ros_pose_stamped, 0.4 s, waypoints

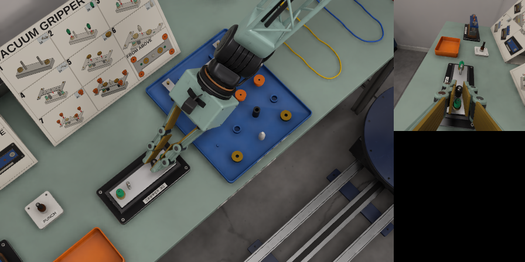R 926 -420 84, 73 -1 -68, -1 -100 0, 17. Base. Camera 1113 -64 1301, -24 -27 -93, -75 66 0
pose: {position: {x: 0.9258, y: -0.4197, z: 0.0840}, orientation: {x: 0.917, y: -0.006, z: 0.398, w: 0.003}}
gripper: {position: 0.0168}
base: {forward: 0.0000, left: 0.0000, turn_left: 0.000}

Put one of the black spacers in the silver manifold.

pose: {position: {x: 0.9256, y: -0.4196, z: 0.0722}, orientation: {x: 0.918, y: -0.006, z: 0.397, w: 0.004}}
gripper: {position: 0.0000}
base: {forward: 0.0000, left: -0.0001, turn_left: 0.000}
